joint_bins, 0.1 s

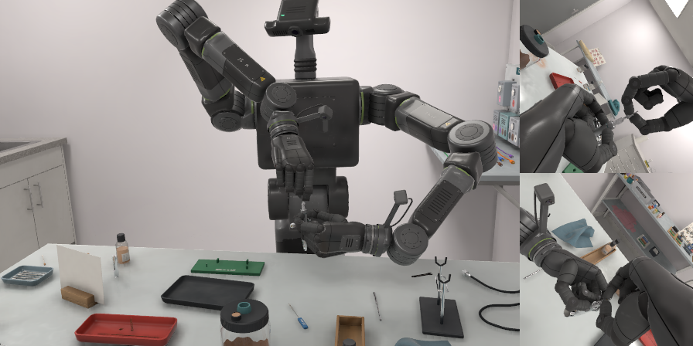R joints 139 15 -137 117 76 -37 93, 447 -36 208, 3 1 -100, 97 25 3, 0, tips 18 37 106, 19 53 108, 6 45 63, -10 43 56, -22 41 51. L joints 78 27 -114 75 -147 -58 -38, 437 -41 177, -65 -73 21, -75 67 2, 0, tips 18 -36 106, 19 -55 108, 7 -45 62, -11 -43 55, -23 -42 51. Torso joints 369. Base. Camera 1378 -71 502, -97 -5 -24, -4 100 -4

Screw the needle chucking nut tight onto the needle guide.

120 125 140 124 134 101 146 0 128 128 128 128 128 128 128 128 128 128 128 128 128 128 128 128 128 128 128 128 128 128 0 128 128 128 128 128 128 128 128 128 128 128 128 128 128 128 128 128 128 128
